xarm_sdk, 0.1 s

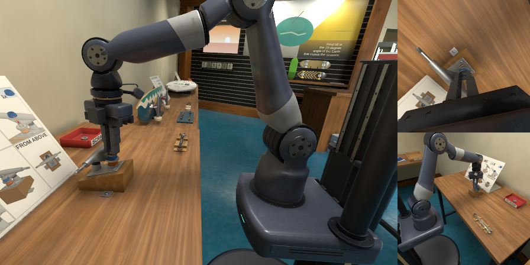R 539 60 106, 0 0 -100, -93 37 0, 13. Base. Camera 319 515 323, -1 -95 -33, -100 -2 7
arm.set_servo_cartesian([538.6, 59.5, 105.8, -179.9, -0.2, -111.9])
arm.set_gripper_position(102)
base.move(0.0, 0.0, 0.0)

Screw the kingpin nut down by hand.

arm.set_servo_cartesian([538.3, 59.8, 105.2, -179.9, 0.0, -139.9])
arm.set_gripper_position(2)
base.move(0.1, -0.2, 0.0)
